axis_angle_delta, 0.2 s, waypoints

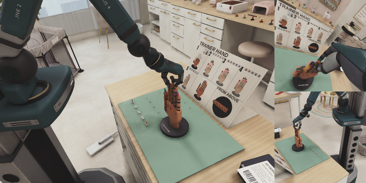R 558 116 252, 1 18 -98, 100 -5 0, 4, tips 16 34 124, 16 61 125, 6 44 71. Base. Camera 465 -512 685, -7 81 -58, 99 0 -12

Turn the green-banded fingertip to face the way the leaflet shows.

position: 0.0 0.0 0.0; gripper: 0.0; thumb: 0.1 1.5 -0.5; index: 0.2 -1.4 -0.5; middle: 0.0 0.0 -0.2
base: 0.0 0.0 0.0
